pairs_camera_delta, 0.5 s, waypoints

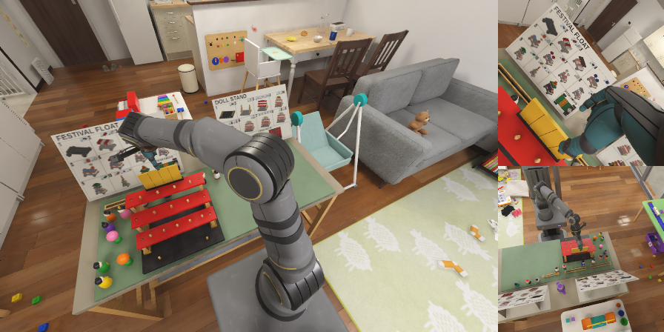R -313 -19 622, 1 67 74, -50 -64 59, 38, tips 13 5 105, 13 74 106, 5 37 62. Base. Camera 728, 0 -67 -74

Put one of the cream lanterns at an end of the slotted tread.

position x=+47 y=-23 z=+55 rotation rx=+0.0 ry=-13.4 rz=-14.5 grip=-11 thumb thumb_x=+0 thumb_y=+7 thumb_z=+0 index index_x=+0 index_y=-9 index_z=+0 middle middle_x=+0 middle_y=+0 middle_z=+1 | base forward=+0 left=+0 turn_left=+0.0
